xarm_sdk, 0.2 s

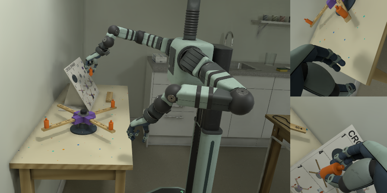R 557 -275 256, 1 0 -100, 100 3 1, 14, tips 13 26 104, 20 53 105, 5 52 105, -8 36 47. L 302 319 117, -1 1 -100, -88 48 1, 34, tips 12 -16 104, 20 -63 106, 5 -63 105, -8 -34 56. Base. Camera 397 1282 620, -11 -94 -31, -99 9 7
right.set_servo_cartesian([557.0, -274.7, 256.0, 179.7, 0.1, 91.8])
right.set_gripper_position(148)
right.move_thumb(12.8, 26.3, 104.0)
right.move_index(20.1, 53.5, 104.9)
right.move_middle(5.2, 52.4, 104.9)
right.move_ring(-8.3, 36.0, 47.0)
left.set_servo_cartesian([301.8, 319.5, 116.6, 179.2, 0.1, -118.4])
left.set_gripper_position(363)
left.move_thumb(12.3, -15.8, 104.2)
left.move_index(20.2, -62.9, 105.8)
left.move_middle(4.8, -62.8, 105.5)
left.move_ring(-8.0, -33.8, 55.6)
base.move(0.0, 0.0, 0.0)

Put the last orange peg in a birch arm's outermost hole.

right.set_servo_cartesian([597.6, -237.3, 256.2, 179.8, 0.1, 94.3])
right.set_gripper_position(3)
right.move_thumb(14.8, 47.3, 96.0)
right.move_index(18.4, 41.7, 100.9)
right.move_middle(4.7, 41.5, 99.8)
right.move_ring(-8.3, 36.0, 46.9)
left.set_servo_cartesian([301.9, 319.6, 116.5, 179.1, 0.1, -118.5])
left.set_gripper_position(371)
left.move_thumb(12.4, -15.6, 104.2)
left.move_ring(-8.1, -33.8, 54.9)
base.move(0.0, 0.1, 0.0)
